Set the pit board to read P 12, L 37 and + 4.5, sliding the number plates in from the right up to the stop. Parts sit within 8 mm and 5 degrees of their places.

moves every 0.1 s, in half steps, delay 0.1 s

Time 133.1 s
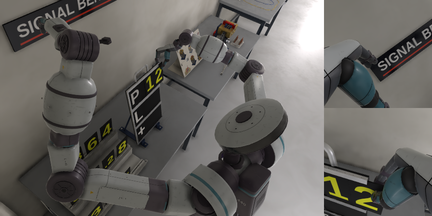C551 R529755545487589456418514555002t522544653i530567655m506566655e661721509 L426634420466587537559550436119t521514652i530370654m506370654e445698325

Rt500499500i500501500
Rt500496500i500505500m500504500
Rt500491501i500511500m500511500
Rt500489501i500513500m500513500
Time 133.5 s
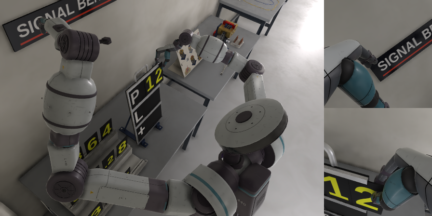C551 R529755544487589456418514555008t522541653i530570655m506569654e661721509 L426634420466587537559550436119t521514652i530370654m506370654e445698325

Rt499493500
Rt499498500
hold
R504504509500500498500t500502500
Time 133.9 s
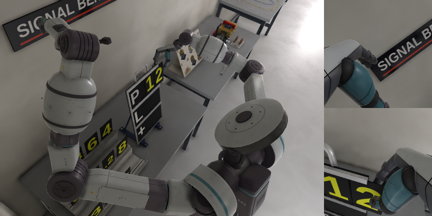C551 R529755545487589456418514555027t521533653i530581655m506581654e661721509 L426634420466587537559550436119t521514652i530370654m506370654e445698325

R515516529499500494500t500501500
R521526546496500491500
R515534556496502491500
R498532542498502492500
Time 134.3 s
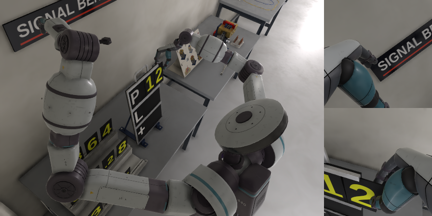C551 R532759551490588454418519554026t521534653i530581655m506581655e658723510 L426634420466587537559550436119t521514652i530370654m506370654e445698325

R479524505
R468510469
R464500445e496494501
R468496442e498492500
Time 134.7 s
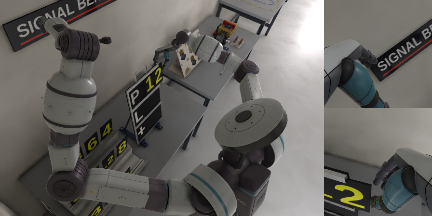C551 R527763549492588454419522555027t521534653i530581655m506581655e654723510 L425634420466587536559550436119t521514652i530370654m506370654e445698325

R475498457e498494500
R484500475
R494502491498500500500
R498500499
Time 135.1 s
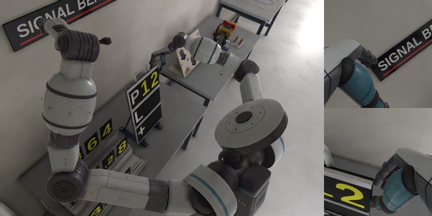C551 R523763543492589454419521555026t520534653i530581655m506581655e654722511 L426634420466587537559550436119t521514652i530370654m506370654e445698326

hold
hold
Rt501501500
R502502500t502501500
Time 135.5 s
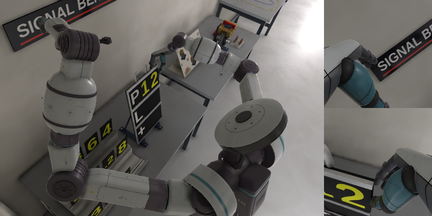C551 R523762543492588454419522555027t520534653i530581655m506581655e654722511 L426634420466587537559550436119t521514652i530370654m506370654e445698326

R518506508
R541514517
R570520510
R590524491t499500500
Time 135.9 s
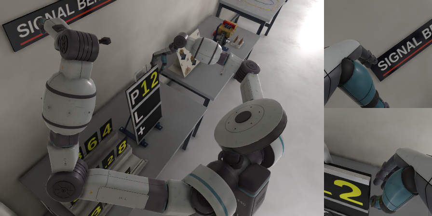C551 R529765545492588454419522555026t522535653i530581655m506581655e660724510 L425635420466587537559550436119t521514652i530370654m506370654e445698325

R590522456500500502500e602504478
R575522425500500502500e600500472
R545522403500500502500e580502475
R520522393500498502500e559502480
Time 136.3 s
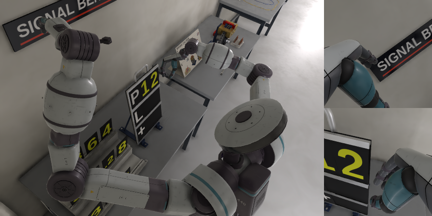C551 R546769534491589455419520556026t521535653i530581655m506581655e680725504 L426634420466587537559550436119t521514652i530370654m506370654e445697325

R497530390500498502500e534506488
R481526394e517506494
R469526394500500502500e498506500
R463530396501500504500e485510506
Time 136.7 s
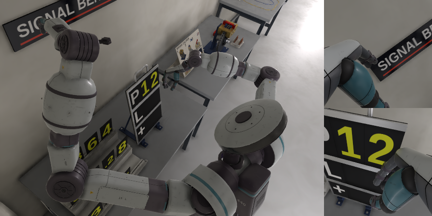C551 R544774512490589456419518555026t521535653i530581655m506581655e684726503 L425634420466587537559550436119t521514652i530370654m506370654e445698326

R455530398e476512510
R451530398501498504500e462514513
R450528401e454514515
R448532403501500504500e448518514
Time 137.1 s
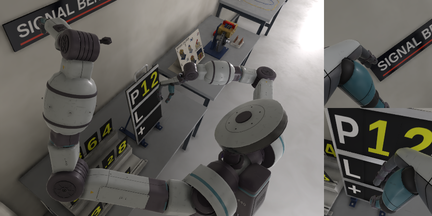C551 R535780491488590458418515555026t521535653i530581655m506581655e677728505 L426634420466587537559550436119t521514652i530370654m506370654e445698326

R448534403501500504500e440522514
R448530403503500503500e434520516
R448530403503500503500
R446530404503500503500
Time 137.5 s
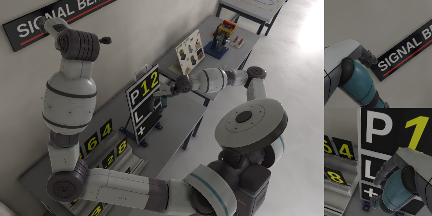C551 R524787470486590459418512556026t521535653i530581655m506581655e663733509 L426634420466587536559550436119t521514652i530370654m506370654e445698326

R446530404501500506500
R448532403e410538503
R448532403503500503500e405536500
R446530404503500503500e400540495
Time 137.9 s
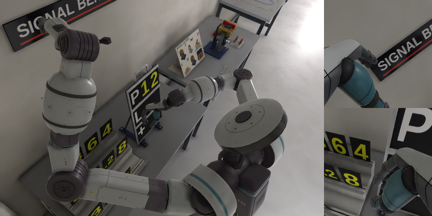C551 R512794451483590460418510556026t521535653i530581655m506581655e644741510 L426634420466587536559550436119t521514652i530370654m506370654e445698326

R446530402503500505500e399546489
R446532404e395548484
R446530404503500503500e394548476
R447530406503500503500e394548470
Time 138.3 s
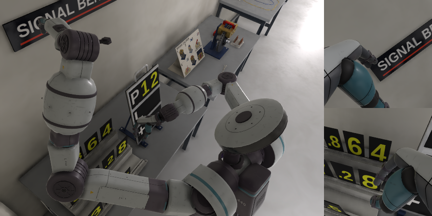C551 R501800431481590462418506556026t521535653i530581655m506581655e622750506 L426634420466587536559550436119t521514652i530370654m506370654e445698326

R446530404503500503500e397548463
R446532404503500503500e397546456
R446530404503500503500e398544452
R448532403503500503500e401544447
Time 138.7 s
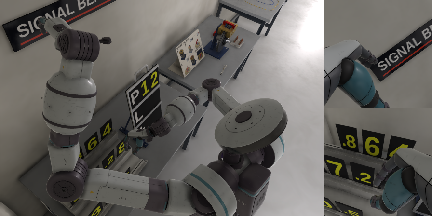C551 R489806411479591463417504556026t521535653i530581655m506581655e601760498 L426634420466587536559550436119t521514652i530370654m506370654e445698325

R446532404e406544440
R446530404501500504500e409540435
R446530404501500504500e414536432
R448532403e417536427
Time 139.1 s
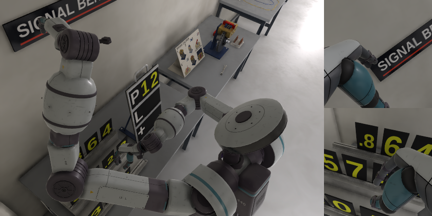C551 R478813391478591464417502556026t521535653i530581655m506581655e581768485 L425634420466587536559550436119t521514652i530370654m506370654e445698326

R445528406503500503500e420532422
R447532406e423532419
R447532406e429530418
R447530406e436530412
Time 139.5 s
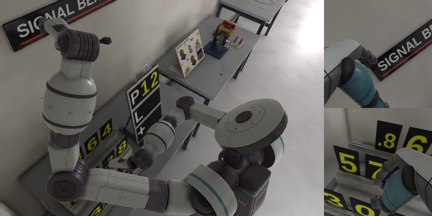C551 R466819371477591465417500556026t521535653i530581655m506581655e565774468 L426634420466587536559550436119t521514652i530370654m506370654e445698326

R449528407e456560401
R453526413e481590392
R463522431e489576410
R472514453e489534443
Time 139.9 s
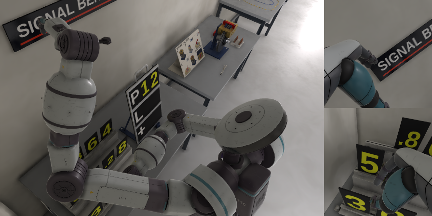C551 R456825352478591465417501556026t521535653i530581655m506581655e558788448 L425635420466587536559550436119t521514652i530370654m506370654e445698326

R485508479e492508475
Re498504492
R500502502
hold
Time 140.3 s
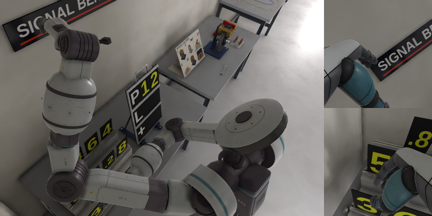C551 R453826348477591465417500556026t521535653i530581655m506581655e557789444 L426634420466587536559550436119t521514652i530370654m506370654e445698326

R500502500
R500518500
R500536500500502500500t500501500i500498500m500498500
R500552502t500505500i500494500m500495500e529544483
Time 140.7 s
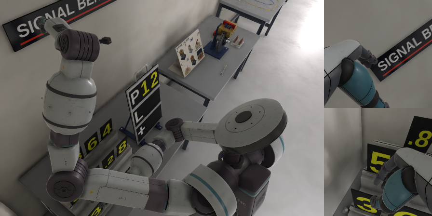C551 R453829348477591465417500556026t521535653i530581655m506581655e558791444 L426634420466587537559550436119t521514652i530370654m506370654e445698326

R499560502m500495500e536554477
R500556502t500505500i500494500m500495500
R500540500499500502500t500504500i500494500m500495500
R500524500t500504500i500494500m500495500
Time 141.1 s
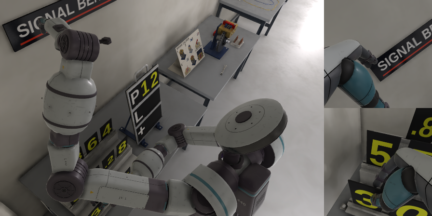C551 R453840348477591465418500557014t521540653i530574655m506575655e563799440 L426634420466587536559550436119t521514652i530370654m506370654e445698326

Rt500504500i500493500m500495500
Rt500504500i500493500m500495500
Rt500504500m500495500
Rt500502500m500495500
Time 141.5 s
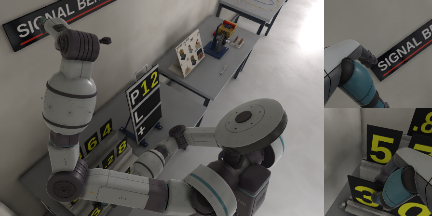C551 R453842348476590465418500557003t522545653i530567656m506569655e564800440 L426634420466587537559550436119t521514652i530370654m506370654e445698326

Rt500504498i499496498m500499499
Rt501509497i499493497m500499498
R500498500t501513496i499492497m501499498
R500480500t501512497
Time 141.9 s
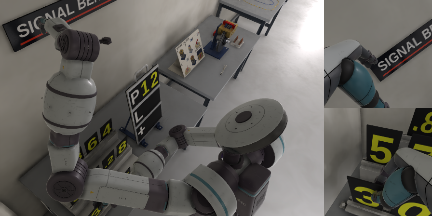C551 R453842348476590465418500557000t521545653i530565655m505567654e564800440 L426634420466587537559550436119t521514652i530370654m506370654e445698326

R500458500i500491497m500497499e487482507
R500448498m500497499e483478508
R500452500e485480506
R500472498
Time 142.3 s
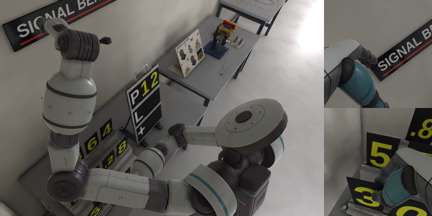C551 R453834348476590465418500557000t521546653i530565655m506567654e561796441 L426634420466587537559550436119t521514652i530370654m506370654e445698326

R500488500
R500500500
hold
R499498502
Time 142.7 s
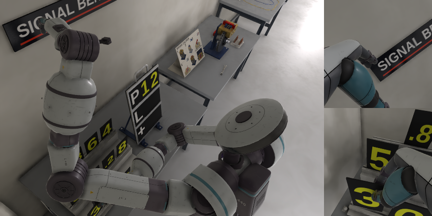C551 R453832348476590465418500557000t521546653i530565655m506567654e561796441 L425634420466587537559550436119t521514652i530370654m506370654e445698325

R490490517
R480478536
R490468564e509478545
R514462585e527476570
